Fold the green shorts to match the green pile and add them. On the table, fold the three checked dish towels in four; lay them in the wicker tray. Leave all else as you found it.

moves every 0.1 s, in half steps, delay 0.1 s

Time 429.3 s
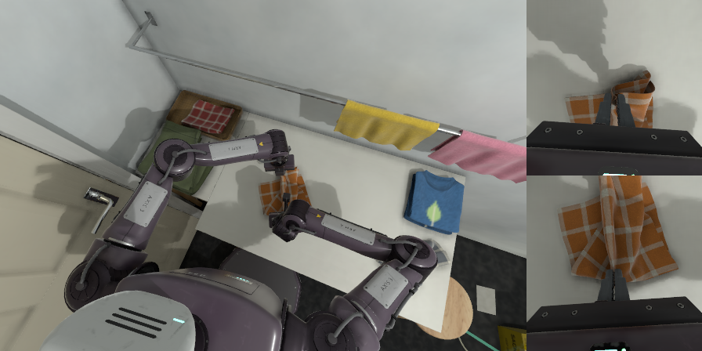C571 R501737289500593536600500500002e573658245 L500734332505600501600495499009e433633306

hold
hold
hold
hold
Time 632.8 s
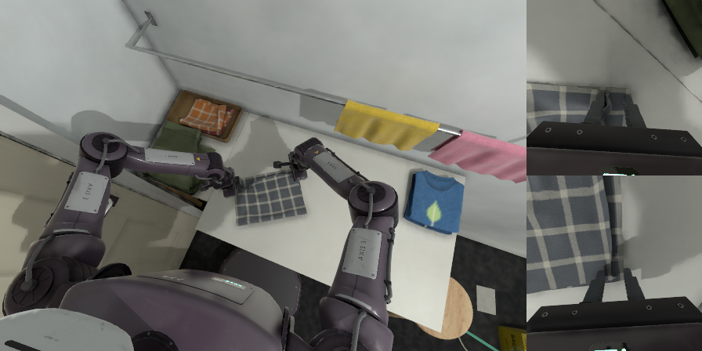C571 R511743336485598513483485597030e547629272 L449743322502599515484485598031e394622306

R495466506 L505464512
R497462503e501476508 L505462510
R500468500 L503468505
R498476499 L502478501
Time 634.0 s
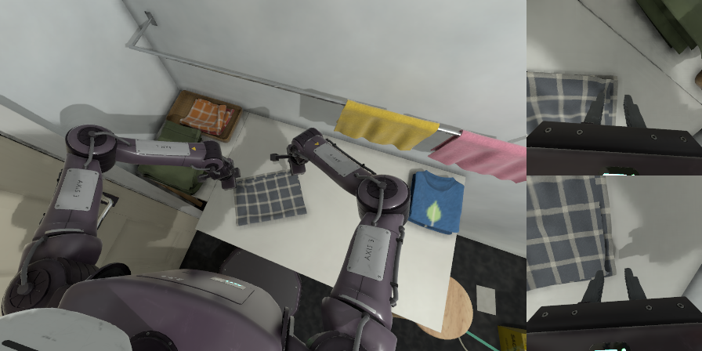C571 R510732337486598513489485598033e550623273 L451733327502599515488486598031e392616307

R494488458499530504503 L519488506497532500506
R493488457499532504500 L520490507496532502500
R490486457499534504505 L520490507496534502500
R490490457499534504500 L519492506497534500500
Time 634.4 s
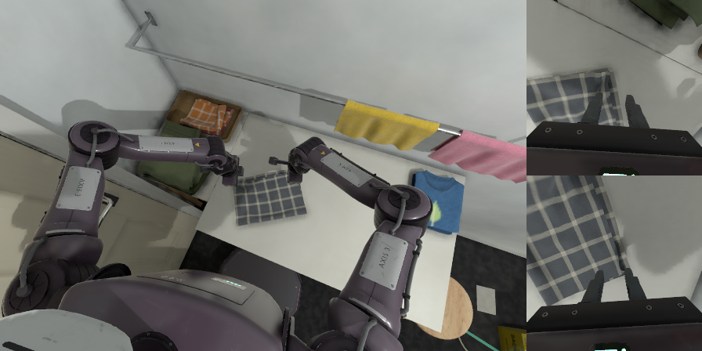C571 R508730328486598516512486598033e558623268 L455731328504599511512488599037e395614308

R489492458499532504506 L519494506497534500503e517506502
R489494458499532504500 L519494506497534503500e520506501
R487494460499532504500 L520496504496532502500
R485494463499534504500e509508487 L522496506497532500500
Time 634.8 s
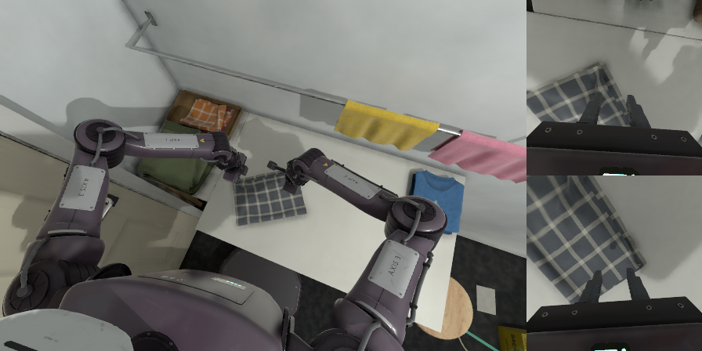C571 R506728319487597519537487592039e564626262 L460730330506600507537491592040e399613309

R483496461499534504503e506508490 L521496503497534500500
R482498463499532504500 L520498504497534500500
R482500463498532506500 L520500504497532500504
R481500464499534504500 L521500503496532502500
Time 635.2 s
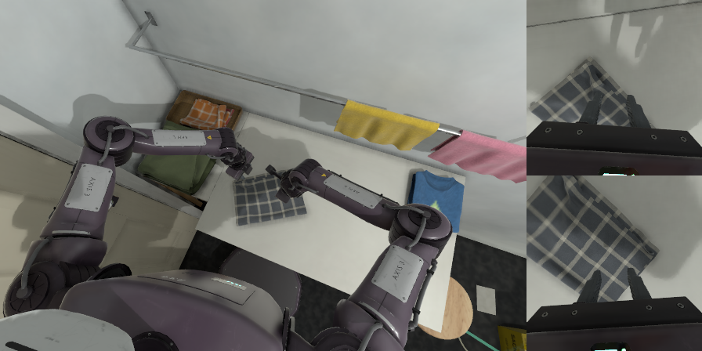C571 R502728311489597521560490579042e566628259 L464730331506600503560494580040e405612310

R479502463499534504500 L521502503497534503500
R478504465499532504500 L523506501499534502500
R479506466499532504503 L523506501497534500506
R478508465499532504500 L521508500497534500500
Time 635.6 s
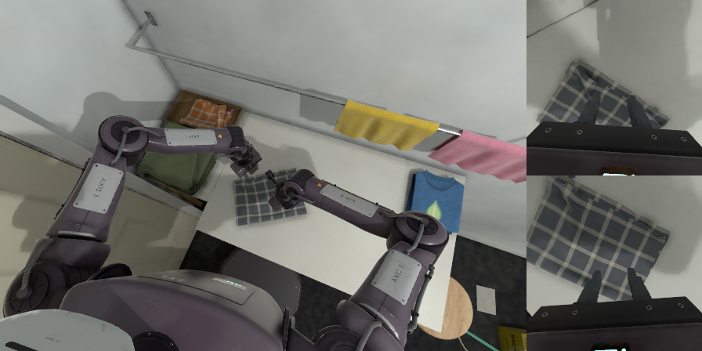C571 R498729304491597522579493561042e567632256 L470731332505600499579496562046e413612309

R476508466499532504504e489518498 L521510500496532502500e538522490
R475510468499534504500 L523512501496532502500e536530486
R474512469499534504500 L523514501497534500500e539532486
R474514469499532504500 L523516498497534500500e541530483
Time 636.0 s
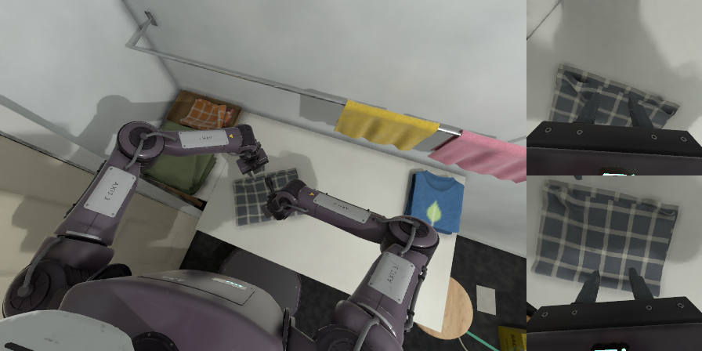C571 R493731297494597523592497539046e565637254 L475734333503600495592499540046e420616308

R474512469499530504500 L523514498497532500503e546530481
R479510476499526502500 L518510500499524502500e543526482
R485508484499518502500 L511508499499516502500e533520484
R491504492 L504504498500510500500
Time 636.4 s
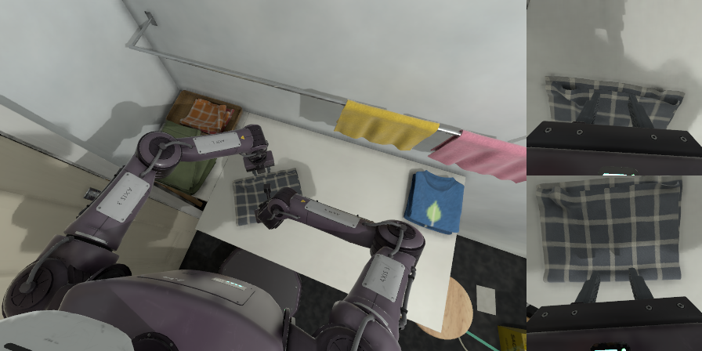C571 R488734291496597523598499519046e561643253 L480737333501600492598500519046e429621304

R495500496500502500500 L500500497500504500503
hold
hold
hold
hold
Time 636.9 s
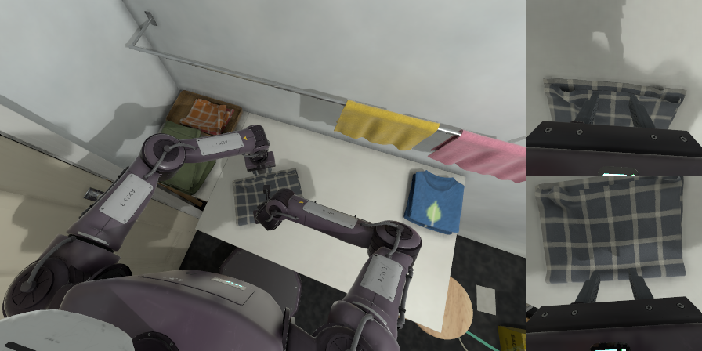C571 R487734291496597523599500517046e560644253 L480737333501600492599500516049e431622303

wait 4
L495498496
R500500500
hold
hold
hold
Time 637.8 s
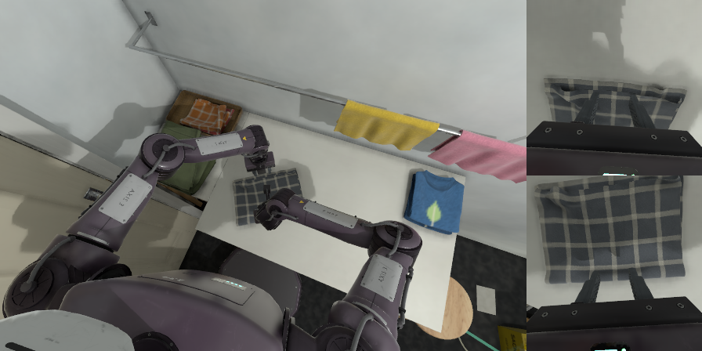C571 R488734291496597523599500517046e560644253 L480737333501600492599500516049e430622304

R497508497 L498504499
R497518497 L500514497
R498526496 L498522496
R498532496 L500526494e514534478
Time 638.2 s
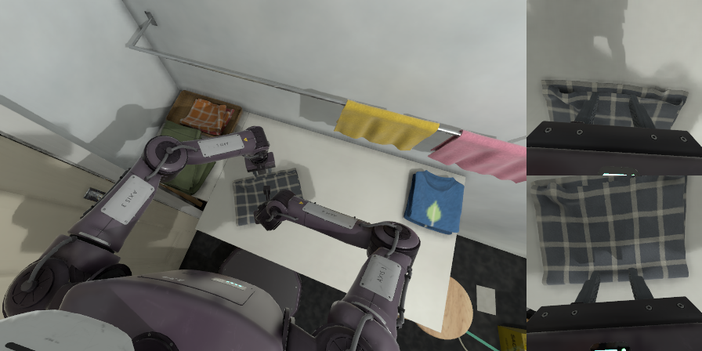C571 R487737291497597523599500517046e560644253 L480740333501600492599500516049e431624303

R497536497 L500528494
R498534499 L498530496
R500526497 L500522497
R498518496 L498512496
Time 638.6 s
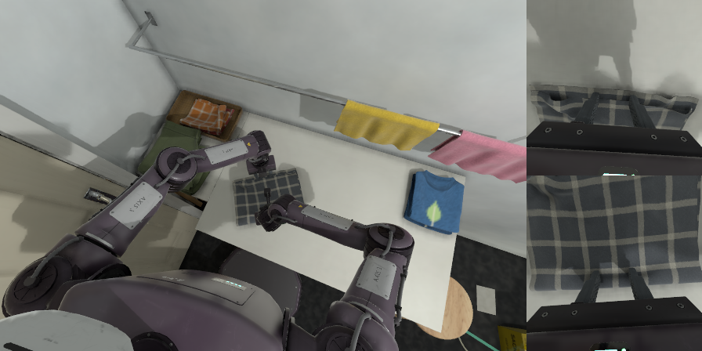C571 R487745291497597523599500517046e558647252 L480746333501600491599501516049e435630298

L498504496
R498500499 L495500496501500498497
hold
hold
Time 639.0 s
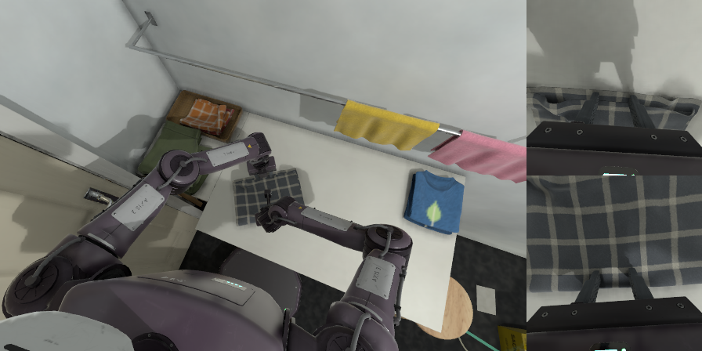C571 R487747290496597523599500517046e557647252 L481747333501600492599500516049e436632297

L497498497500500500496
L497498497500500500508
L498498496500500500503
hold
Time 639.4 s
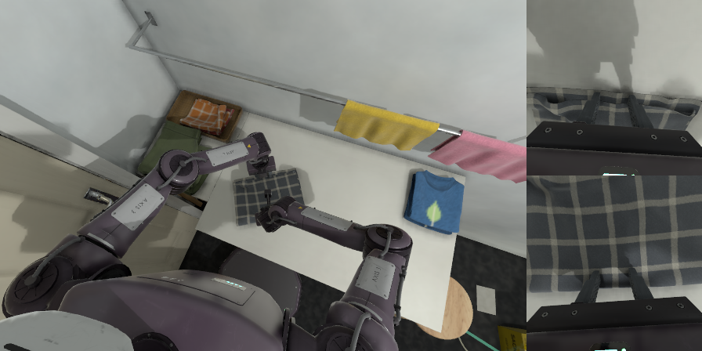C571 R487747290496597523599500517046e557647252 L481747333501600492599500516045e436632297

hold
hold
R498502499 L495502496
R498506499500500500494 L495506496500498500490
hold
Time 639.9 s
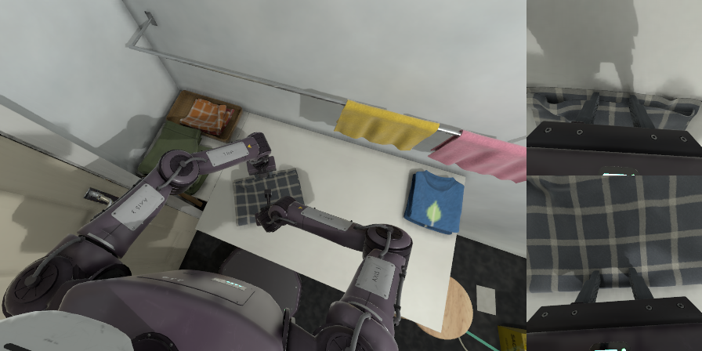C571 R487747291496597523599500517046e557647252 L481748333501600492599500516048e436632297

hold
R498504499500500500490
hold
R501504498500500500509 L495506496500500500504
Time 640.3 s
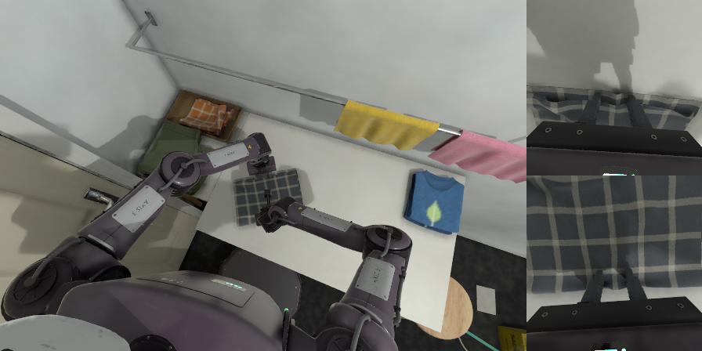C571 R487747290496597524599500517033e557647252 L481748333501600492599500517039e436632297

hold
hold
hold
hold
